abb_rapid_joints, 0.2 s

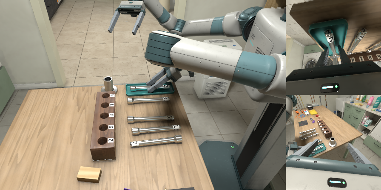R joints 58 38 -18 93 -84 89 -22, 687 -217 244, 27 81 -52, 91 -39 -13, 128. L joints 99 -6 -115 119 -127 99 -40, 535 -67 21, 71 13 -69, -18 98 1, 40. Torso joints 649. Camera 518 747 654, 5 -76 -65, -100 -7 1
T_ROB_R: MoveAbsJ [58.5,38.3,-18.4,92.9,-84.1,89.2,-21.8], vmax, fine, tool0;
T_ROB_R: g_MoveTo 128.0;
T_ROB_L: MoveAbsJ [98.7,-5.9,-114.9,119.4,-126.5,98.7,-40.0], vmax, fine, tool0;
T_ROB_L: g_MoveTo 40.1;
Set_torso [648.8];

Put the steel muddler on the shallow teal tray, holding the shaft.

T_ROB_R: MoveAbsJ [58.5,38.3,-18.4,93.0,-84.1,89.2,-21.7], vmax, fine, tool0;
T_ROB_L: MoveAbsJ [99.4,-5.4,-113.9,119.9,-125.6,98.5,-40.5], vmax, fine, tool0;
